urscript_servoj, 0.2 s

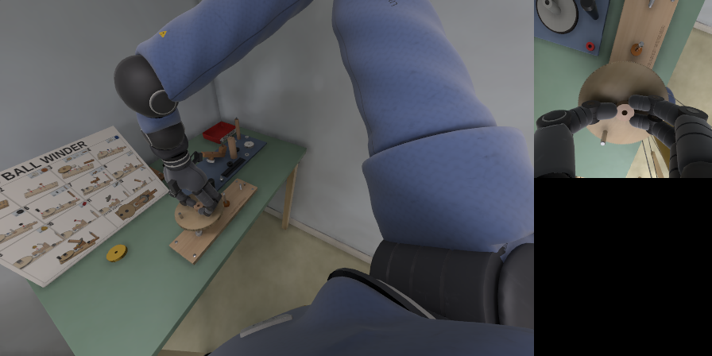R joints 125 20 -112 132 -62 19 -26, 518 -1 122, -1 -1 -100, -70 -72 1, 16, tips 0 -20 158, 15 17 160, -15 21 161. Torso joints 588. Base. Camera 129 -40 576, 63 -32 -70, -45 -89 0
servoj([2.1740, 0.3458, -1.9536, 2.2981, -1.0815, 0.3242, -0.4503])
rq_move(228)
set_thumb([0.000, -0.020, 0.158])
set_index([0.015, 0.017, 0.160])
set_middle([-0.015, 0.021, 0.161])
set_torso([0.588])
set_base([0.000, 0.000, 0.0000])

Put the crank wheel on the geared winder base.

servoj([2.1632, 0.2985, -1.9414, 2.3015, -1.0543, 0.3105, -0.6553])
rq_move(253)
set_thumb([0.000, -0.009, 0.153])
set_index([0.015, 0.009, 0.156])
set_middle([-0.015, 0.009, 0.155])
set_torso([0.589])
set_base([0.000, 0.000, 0.0003])
